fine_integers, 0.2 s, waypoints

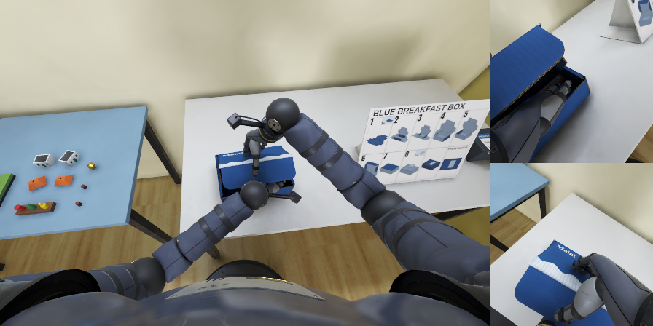R 456 -18 185, -41 13 -90, 90 22 -38, 85, tips 15 -3 124, 21 97 126, 4 97 125, -13 97 122, -28 97 106. L 390 -92 32, -18 -18 -97, -97 19 14, 30, tips 55 -104 74, 27 -144 97, 5 -153 102, -18 -145 97, -40 -123 85. Base. Head 0 58. Camera 118 0 725, 53 0 -85, 0 -100 0
45596,-1820,18527,-17310,-20970,2238,8526,1502,-322,12443,2100,9695,12564,424,9713,12508,-1273,9709,12160,-2786,9711,10611,39022,-9216,3241,18471,-22200,327,2952,5511,-10379,7414,2699,-14365,9688,456,-15299,10232,-1807,-14525,9742,-4024,-12309,8494,0,0,0,16,10177

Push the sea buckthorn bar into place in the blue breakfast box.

45598,-1824,18499,-17311,-20970,2242,8499,1522,-347,12447,2093,9690,12566,421,9703,12512,-1269,9728,12158,-2807,9772,10612,39254,-8761,3023,18461,-22294,396,2958,5589,-10342,7462,2661,-14305,9716,450,-15304,10192,-1806,-14530,9737,-4031,-12308,8494,1,0,2,21,10177
